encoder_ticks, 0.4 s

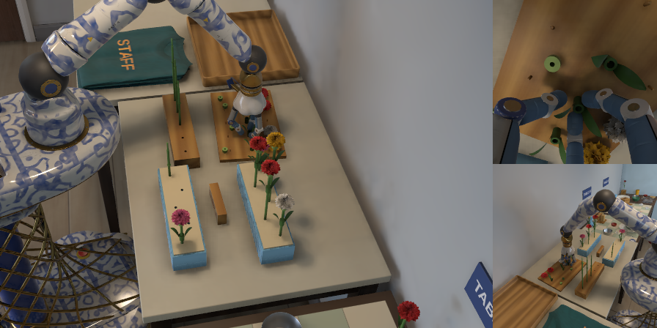R joints 3 52 -18 90 22 41 -7, 556 -137 34, 0 0 -100, 91 -42 0, 19, tips 0 -18 146, 15 9 146, -14 8 146. Torso joints 566. Base. Camera -184 -1195 1225, 40 57 -72, 84 -54 4
2078,2640,1838,3077,2302,2519,1971,19,0,-18,146,15,9,146,-14,8,146,566,0,0,2048

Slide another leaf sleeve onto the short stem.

2082,2651,1840,3066,2303,2516,1971,11,0,-14,147,12,7,147,-11,6,147,566,0,0,2048
